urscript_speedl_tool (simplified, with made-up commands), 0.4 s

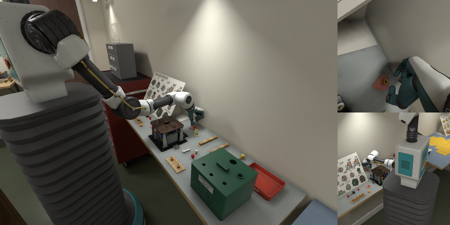R 156 500 843, 19 97 -14, 58 0 82, 14, tips 17 27 106, 17 67 108, 7 43 74, -10 40 66, -21 39 59. Base. Camera 1333, -1 44 90, 100 3 0

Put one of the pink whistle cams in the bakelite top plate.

speedl(in_tool([0.000, 0.001, 0.002, 0.00, 0.00, 0.00]), a=5)
rq_move(219)
set_thumb([0.000, 0.000, 0.000])
set_index([0.000, 0.000, 0.000])
set_middle([0.000, 0.000, 0.000])
set_ring([0.000, 0.000, 0.000])
set_little([0.000, 0.000, 0.000])
set_base([0.000, 0.000, 0.000])
